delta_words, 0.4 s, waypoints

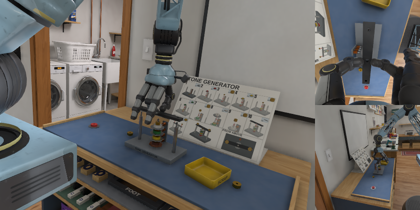R 29 248 823, 1 100 0, -57 1 -82, 18, tips 0 -22 158, 30 106 171, 0 19 160, -30 105 171. Camera 411, 2 26 97, 100 -9 0

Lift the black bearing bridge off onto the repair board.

R left 21 up 27 away 3 tipaway 0 close 15t500508495i500492504m500487493r500490505
